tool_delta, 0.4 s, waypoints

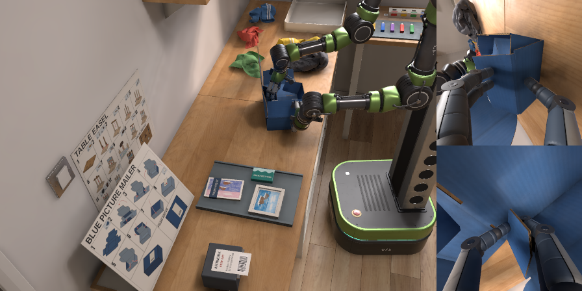R 138 1202 1541, -30 94 -18, -49 -32 -81, 0, tips 0 -5 142, 12 8 147, -12 7 146. L 210 1130 1317, -11 52 85, -23 82 -53, 51, tips 0 35 145, 12 -34 147, -12 -33 146. Base. Camera 1221, -7 70 72, 100 10 0

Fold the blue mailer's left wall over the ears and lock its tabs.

R505498510501501500500t500517492i500480490m500484492 L504500523461500500497t500500500i500504500m500500500 B500500500
